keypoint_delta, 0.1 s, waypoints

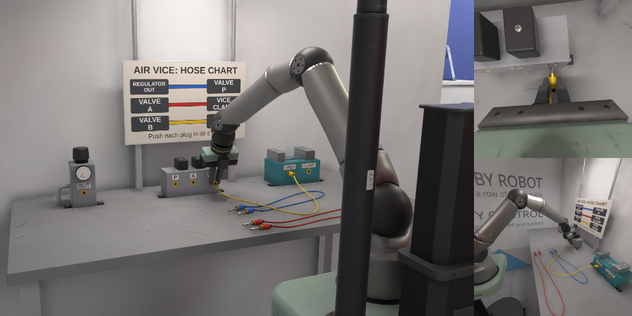R -67 382 1474, -17 90 39, 91 0 41, 14. Base. Camera 438, 0 20 98, 100 -2 0

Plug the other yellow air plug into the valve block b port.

R494500517512500503487500492 B500500500
